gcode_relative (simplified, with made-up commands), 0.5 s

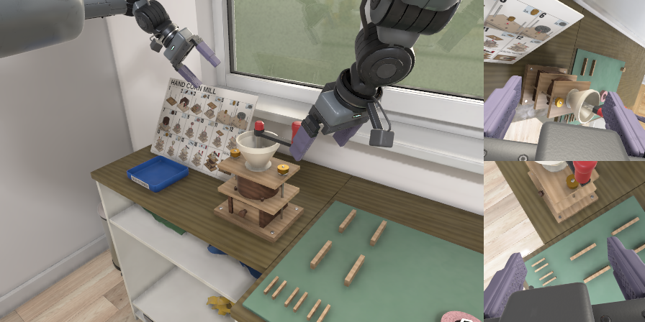R 280 -417 1083, 34 38 -86, 74 -67 0, 94. L 599 -57 1114, 3 -70 -71, -22 -70 68, 94. Base. Camera -299 -462 1366, 83 28 -49, 30 -95 -3

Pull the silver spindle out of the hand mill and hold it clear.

T2 G91 G1 X-76.8 Y-0.7 Z-13.3 A-7.6 B12.8 C-9.0 S94.0
